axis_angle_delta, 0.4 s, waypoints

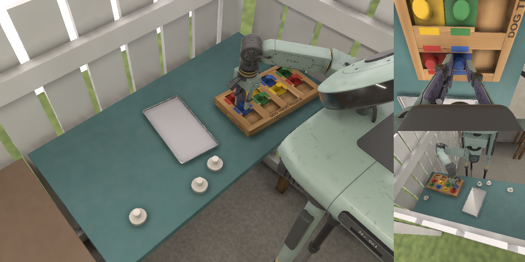R 579 -105 67, 0 -1 -100, -100 2 0, 24. Base. Camera -24 569 996, 50 -38 -78, -61 -80 0

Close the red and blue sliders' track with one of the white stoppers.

position: -0.1 0.1 0.7; gripper: 3.6
base: 0.0 0.0 0.0
